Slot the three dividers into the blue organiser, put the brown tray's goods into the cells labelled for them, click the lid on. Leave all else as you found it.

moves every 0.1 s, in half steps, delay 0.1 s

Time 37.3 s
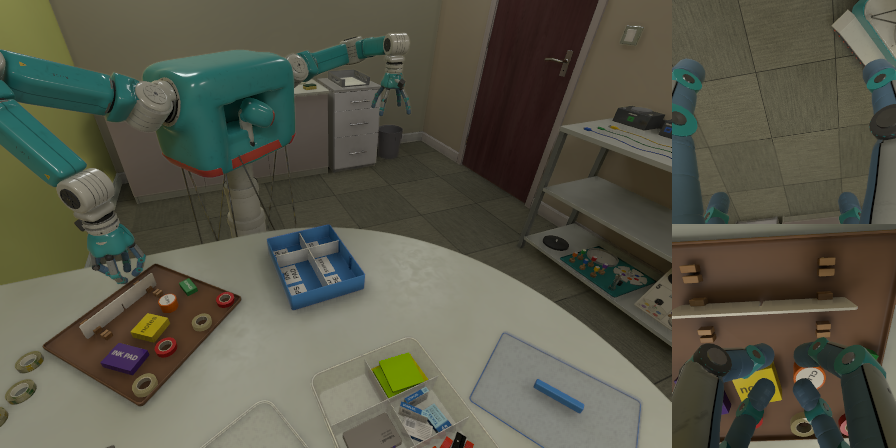C534 R381632396500600500595500531024t500481623i519500623m500519623r481500623e336528422 L556590579501600500443501418126t500573623i573500623m500427623r427500623e522551641

R472502489498494502500
hold
hold
hold
hold
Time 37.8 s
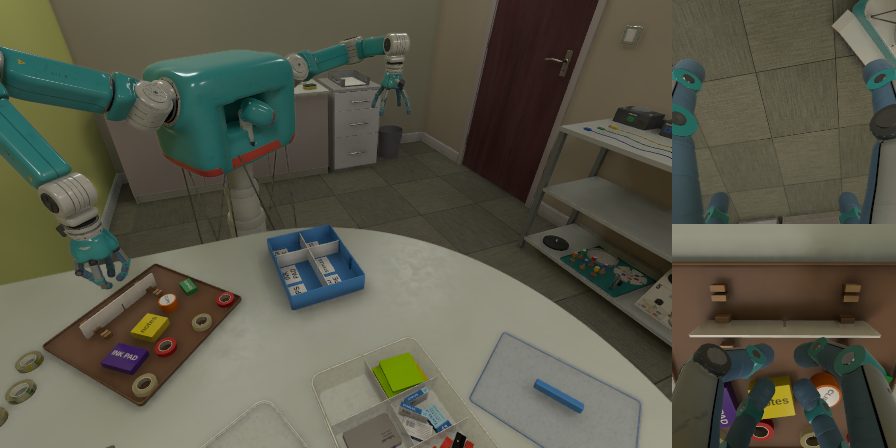C534 R377633395499600499594501534024t500481623i519500623m500519623r481500623e335527423 L556590579501600500443501418126t500573623i573500623m500427623r427500623e522551641

hold
R502498500
hold
R502498500
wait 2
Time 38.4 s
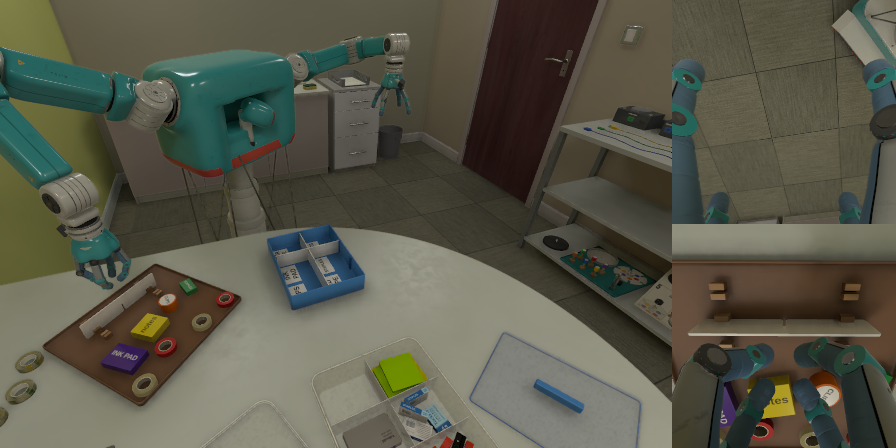C534 R378633395499600499594501534024t500481623i519500623m500519623r481500623e336528422 L556590579501600500443501418126t500573623i573500623m500427623r427500623e522551641

R498518502502500498500
R496538503
R494552501
R496554501t500504500i496500500m500497500r503500500
